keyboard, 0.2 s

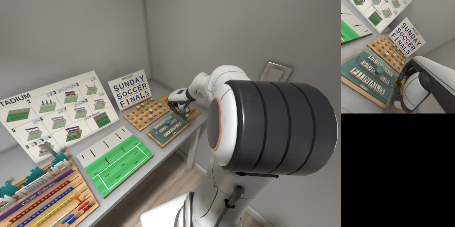R 46 575 585, 12 99 12, -72 0 70, 11, tips 24 44 154, 25 89 157, 9 62 94, -14 59 84, -31 58 76. Camera 637, 0 70 72, 100 0 0

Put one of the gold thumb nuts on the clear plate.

> a1 f4 s1 x3
